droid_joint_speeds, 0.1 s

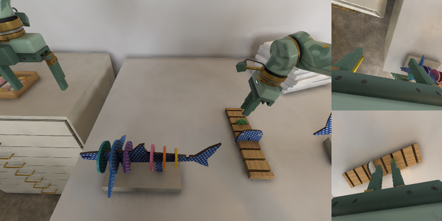R joints 104 49 -99 86 -107 93 -71, 553 -274 115, 4 17 -98, 98 -19 1, 21. L joints 122 54 -99 91 147 -124 81, 504 327 249, 0 0 -100, 0 -100 0, 110. Torso joints 313. Base. Head 0 43. Camera 159 0 484, 73 0 -69, 0 -100 0

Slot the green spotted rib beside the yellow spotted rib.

[-0.13, -0.11, -0.05, -0.50, 0.14, -0.01, -0.83, 0.81, 0.00, 0.01, 0.00, 0.01, 0.00, 0.00, 0.00, 0.00, 0.000, 0.000, 0.000, 0.00, 0.00, 0.00]
